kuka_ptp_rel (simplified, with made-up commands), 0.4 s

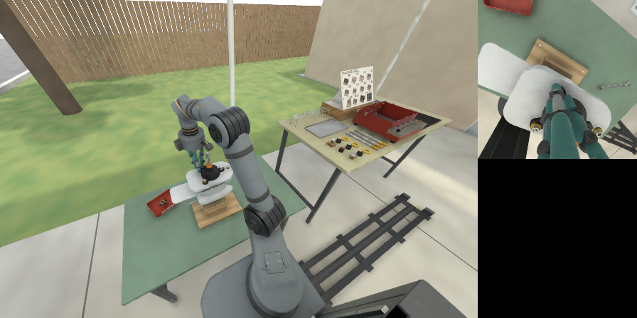R joints 21 -38 25 79 -27 89 -84, 581 56 327, 1 0 -100, 96 -27 1, 19. Torso joints 644. Base. Camera 15 131 865, 66 -34 -67, -45 -89 0

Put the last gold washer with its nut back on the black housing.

PTP_REL {A1 -0.01, A2 -0.05, A3 -0.06, A4 0.07, A5 0.01, A6 0.00, A7 0.05}
GRIP(21.6)
